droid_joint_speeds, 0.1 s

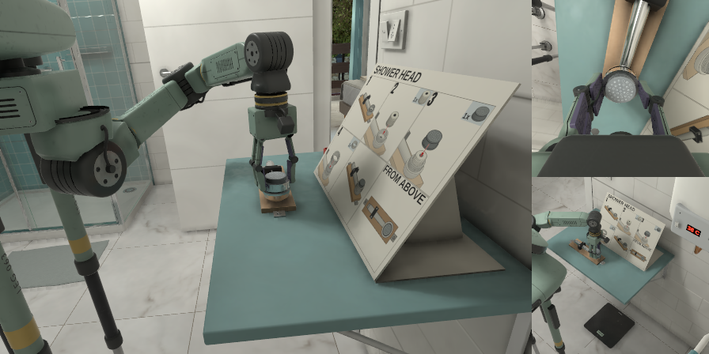R joints -62 105 68 122 65 100 16, 592 -18 62, 0 0 -100, 99 16 0, 56. Torso joints 526. Camera 483 -644 327, 13 92 -38, 98 -17 -6

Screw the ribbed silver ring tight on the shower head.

[-0.01, 0.01, 0.04, 0.02, 0.01, -0.05, 2.09, 0.61, 0.015]
